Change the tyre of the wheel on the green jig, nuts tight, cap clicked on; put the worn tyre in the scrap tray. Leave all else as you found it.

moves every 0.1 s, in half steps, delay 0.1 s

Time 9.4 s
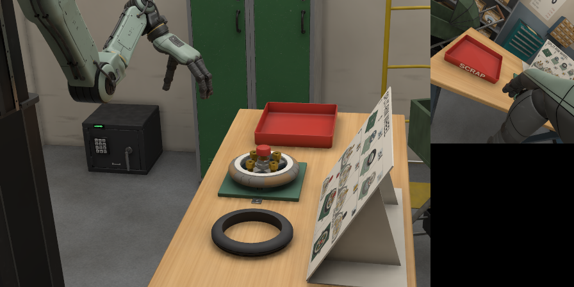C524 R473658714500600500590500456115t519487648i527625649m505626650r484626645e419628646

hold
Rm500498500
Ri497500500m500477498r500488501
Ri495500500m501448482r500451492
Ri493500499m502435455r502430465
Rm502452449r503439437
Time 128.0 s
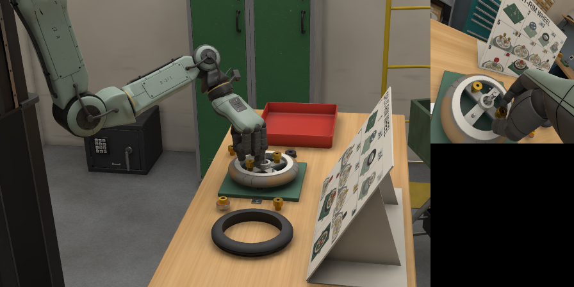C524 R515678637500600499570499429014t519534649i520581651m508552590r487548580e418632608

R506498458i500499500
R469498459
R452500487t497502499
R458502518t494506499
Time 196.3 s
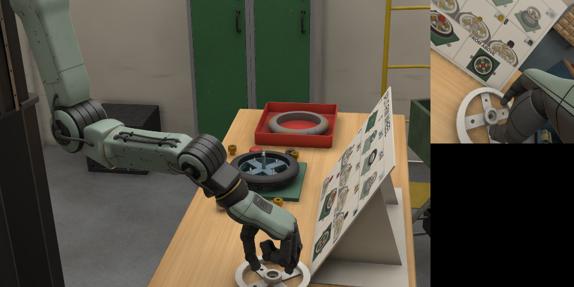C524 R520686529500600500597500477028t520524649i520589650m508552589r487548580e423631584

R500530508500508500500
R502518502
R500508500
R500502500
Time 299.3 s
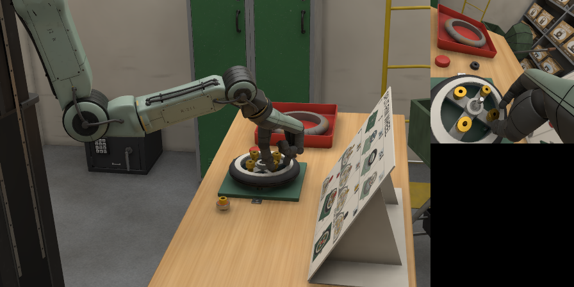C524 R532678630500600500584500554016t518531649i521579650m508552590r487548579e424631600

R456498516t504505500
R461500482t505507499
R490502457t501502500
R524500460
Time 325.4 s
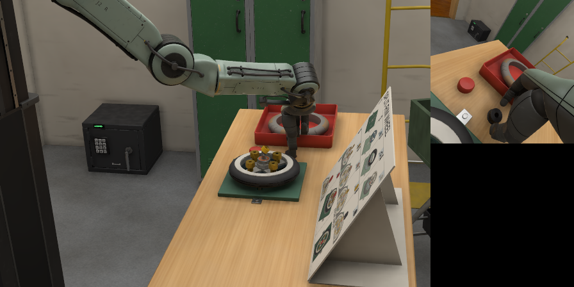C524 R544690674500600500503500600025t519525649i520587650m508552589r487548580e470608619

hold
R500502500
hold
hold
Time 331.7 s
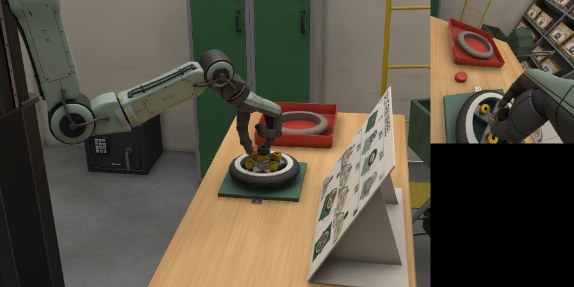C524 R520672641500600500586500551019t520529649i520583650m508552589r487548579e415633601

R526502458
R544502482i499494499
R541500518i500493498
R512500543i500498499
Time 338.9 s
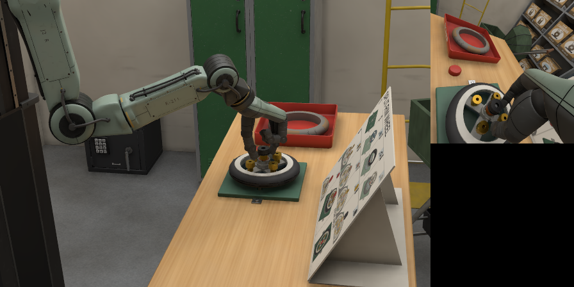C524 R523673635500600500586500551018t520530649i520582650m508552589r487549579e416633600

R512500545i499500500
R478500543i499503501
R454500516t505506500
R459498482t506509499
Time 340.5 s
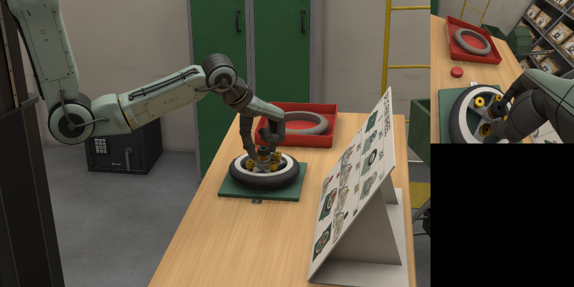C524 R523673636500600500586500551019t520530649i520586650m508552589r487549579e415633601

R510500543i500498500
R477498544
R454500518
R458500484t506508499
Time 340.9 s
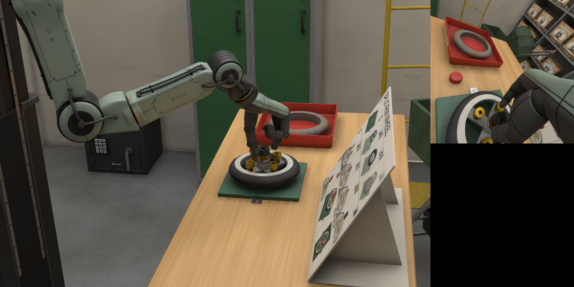C524 R523673643500600500586500551023t517525649i520583650m508552589r487549579e419632602

R490502457t502503500
R523500456
R544502482t500499500
R541502518i500494499
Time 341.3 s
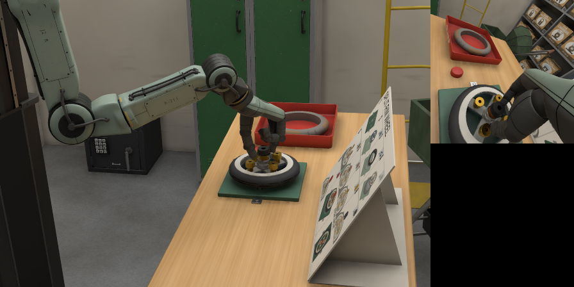C524 R523673636500600500586500551019t520530649i520585650m508552589r487549579e415633601

R510498543i500498500
R477498544i500499500
R454500518t505506500i500501500
R458500484t505509500
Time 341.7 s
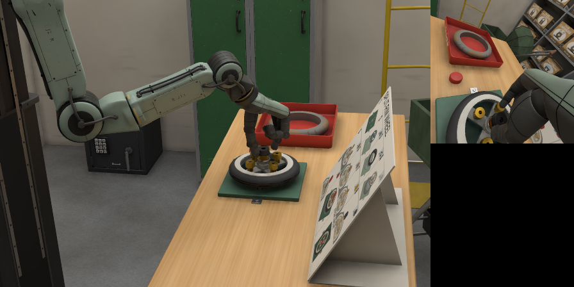C524 R523673643500600500586500551023t518525649i520582650m508552589r487549579e419632602

R488500457t502504500
R523500456t500501500
R544502482t499499500i499494499
R541502518i500493499
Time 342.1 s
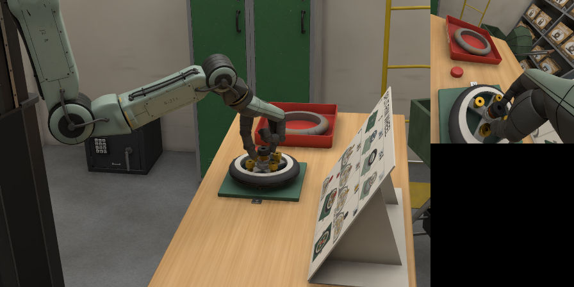C524 R523673636500600500586500551019t520531649i520586650m508552589r487549579e415633601

R512500543i500498500
R477498544
R454500518
R458500484t507508499
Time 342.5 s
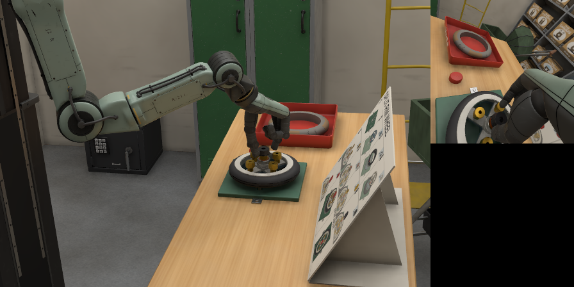C524 R523673642500600500586500551023t517525649i520582650m508552589r487549579e419632602

R488500457t502503499
R522500457t500501500
R544502482t499499500
R541502518i500494499
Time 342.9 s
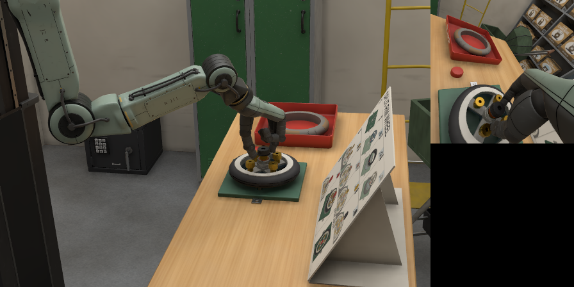C524 R523673636500600500586500551019t520530649i520585650m508552589r487549579e415633601

R510500543i500498500
R477498544i499500500
R454500518t505506500i500501500
R458500484t506508500
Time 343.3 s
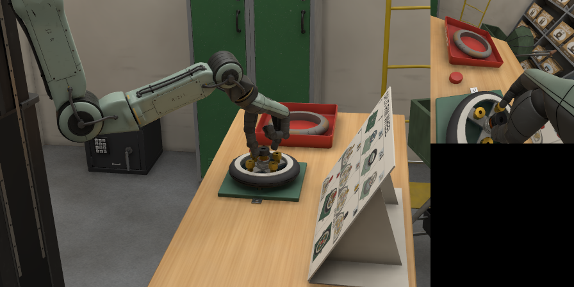C524 R525673642499600500586501551025t515523649i520582650m508552589r487549579e419632602

R488502457t502503500
R523500456
R544502482t499499500i499494499
R541502518i500493499
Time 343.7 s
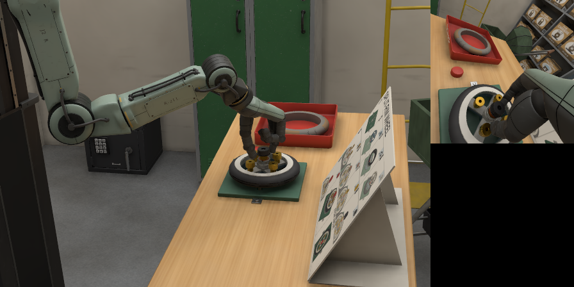C524 R523674636500600500586500551019t520530649i520586650m508552589r487549579e415633601

R512500543i500498500
R477498544
R454498518t505506499i500501500
R458500484t506509499
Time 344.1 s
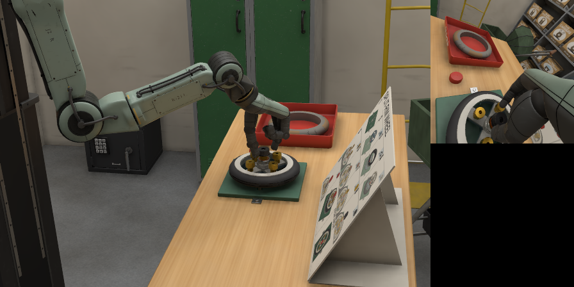C524 R523674643500600500586500551023t517525649i520582650m508552589r487549579e419632602

R488502457t502503500
R523502456
R545502480t499499500i499494499
R541502518i500494499
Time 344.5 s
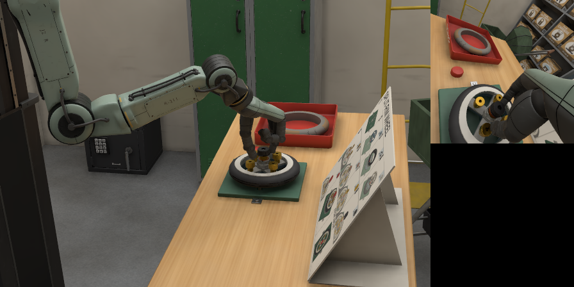C524 R523674636500600500586500551019t520530649i520585650m508552589r487549579e415633601

R512498545i500498500
R481498547
R467500524t506505500
R473500501t512509500
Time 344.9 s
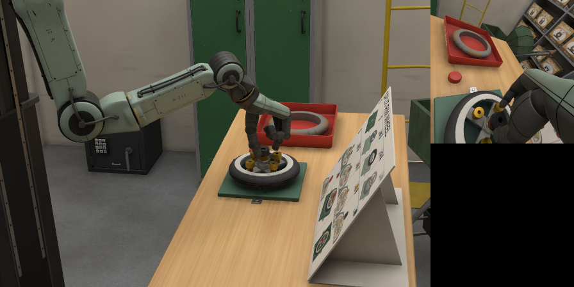C524 R524674642500600500586500551025t514523649i520582650m508552589r487549579e420632602

R495502483
R508504477t501501500
R509502483t499499500
Rt498499500
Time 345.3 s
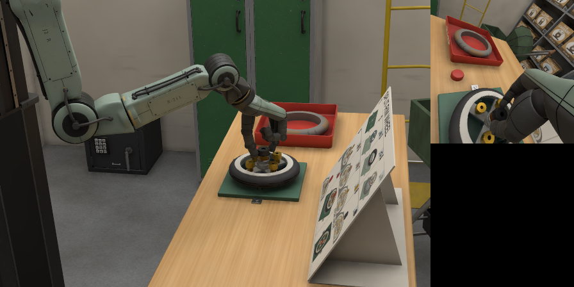C524 R523674639500600500586500551018t521531648i520582650m508552589r487549579e417633601

hold
hold
hold
hold
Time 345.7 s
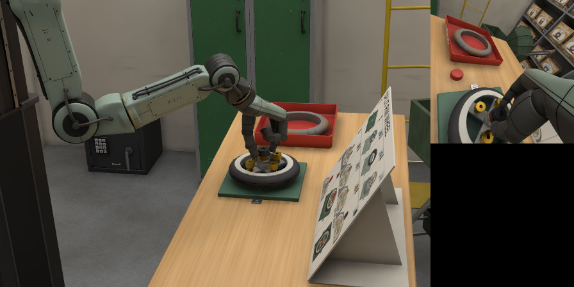C524 R523674639500600500586500551018t520530648i520582650m508552589r487549579e417632601

hold
R498500500
hold
hold
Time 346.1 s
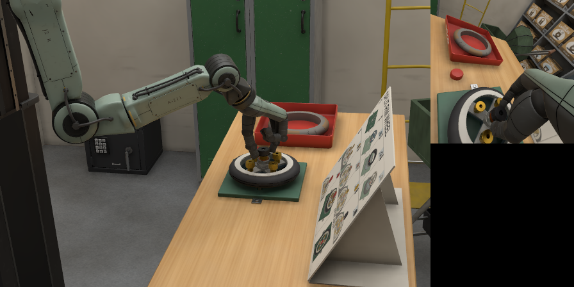C524 R523674639500600500586500551018t519530648i520582650m508552589r487549579e417633601

hold
Rt500502500i500498500
Rt500504500i500495500
Rt500504500
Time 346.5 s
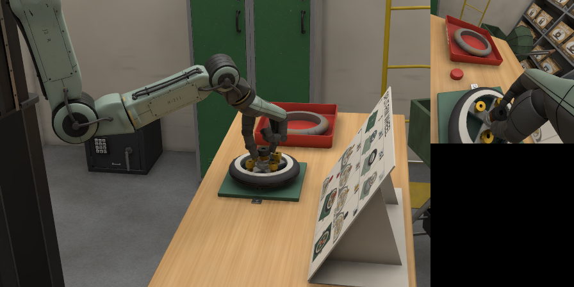C524 R523674639500600500586500551017t520531648i520582650m508552589r487549579e417633601

Rt500504500i501495500
Rt500501500i500498500
Rt500505498i501493498m500500499r500500499
R500500500500508500500m500500497r500500498
R500500500500530500500t500507498i501492498r500500497
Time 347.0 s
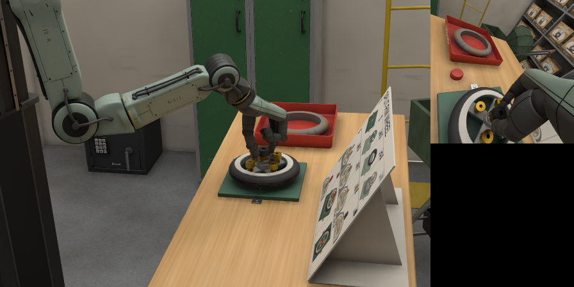C524 R523674639500600500586500550012t520533648i520578650m508552589r487549579e417633601

R498500500500550500500i501494499m500500497
R498500500500558500500t502507499r500500498
R498500500500560500500i501494499m500500498
R500500498498560500500t504508499i501492498m500500498r500501498
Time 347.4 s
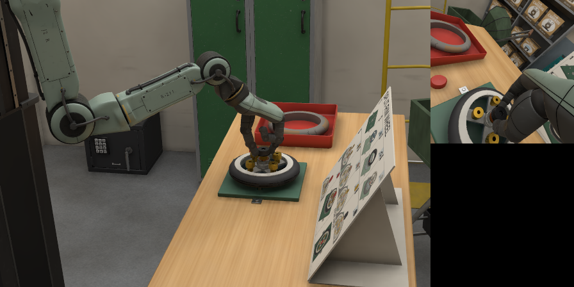C524 R523674639500600501599500516011t517534648i521577650m509552586r487549576e414633602

R500502498498562500500
R500502500500564500500t505510498i500490497m500500498r500501498
R500502502500566502500t506512497i501489497m500500498r500500498
R501502504500570502500
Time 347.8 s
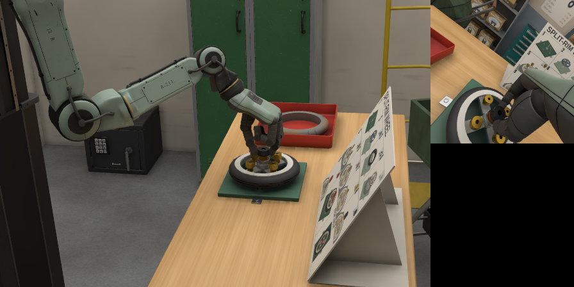C524 R523674638500600500595500469011t516534648i521576650m509552583r487550574e416632604

R503502507500576500500t508513497i502489497m500501498r500500498
R503502505500580502500t507515497i501488497
R502500502500580502500
R500500502500580502500t509517496i501486496m500500498r500501499
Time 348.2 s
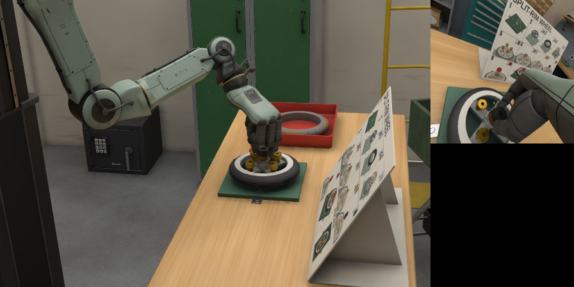C524 R523674639501600501563500422011t515534648i521576650m509553581r487550572e427630612

R500500502500572502500t511518496i501485496r500501498
R504500503500542502500t512519495i502484495m500500498
hold
Rt514520494i503484494m500500498r500500499
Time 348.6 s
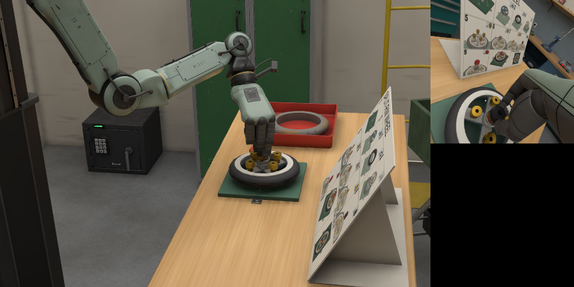C524 R522674639501600499527499404009t513536648i521575650m509553579r487551570e438625620

hold
Rt510514497i502489497
Rt502503500i500497500m500500501
Rt500499500i499500500r500500501
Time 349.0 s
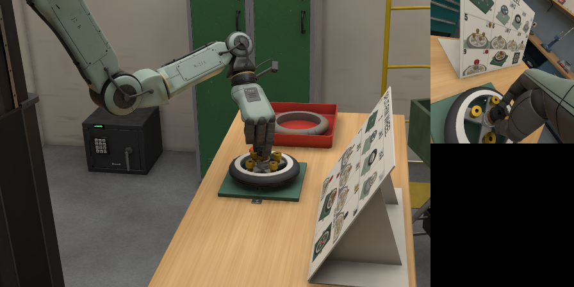C524 R522674639500600499527499404009t514536648i522575650m509553578r487551569e438625620

Ri499500500
Rt502499500i500501500
Rt502499500i500501500
Rt502497500i499503500
